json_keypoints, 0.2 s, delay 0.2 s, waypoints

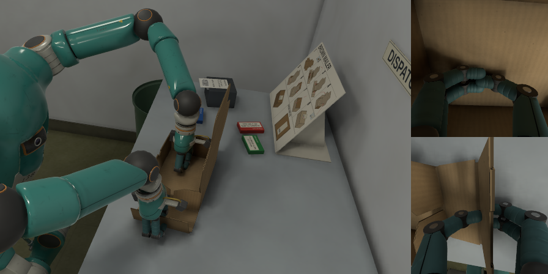R 518 -149 823, 19 25 -95, -16 -95 -28, 0, tips 0 -4 129, 12 12 129, -12 12 129. L 543 91 797, 1 -1 -100, -17 -99 1, 0, tips 0 4 125, 12 0 126, -12 0 126. Base. Camera 579 -760 1537, 2 81 -58, 99 6 12
{"right": {"points": [495.4, -178.7, 937.1, 519.6, -139.3, 826.0, 516.4, -158.2, 820.3], "thumb": [0.0, -3.7, 129.2], "index": [11.5, 12.3, 129.2], "middle": [-11.5, 11.8, 129.1]}, "left": {"points": [541.7, 93.0, 917.4, 541.2, 81.5, 797.5, 544.6, 101.3, 797.3], "thumb": [0.0, 3.5, 124.8], "index": [11.5, -0.1, 126.0], "middle": [-11.5, 0.1, 125.7]}, "base": [0.0, 0.0, 0.000]}

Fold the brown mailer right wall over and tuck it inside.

{"right": {"points": [495.9, -168.4, 950.4, 520.6, -138.3, 836.4, 517.3, -158.1, 832.3], "thumb": [0.0, 9.8, 118.7], "index": [11.5, 4.7, 124.1], "middle": [-11.5, 3.7, 124.4]}, "left": {"points": [541.3, 93.2, 907.2, 539.6, 81.3, 787.4, 543.2, 101.1, 787.1], "thumb": [0.0, -4.7, 119.9], "index": [11.5, 6.4, 123.9], "middle": [-11.5, 7.1, 123.6]}}
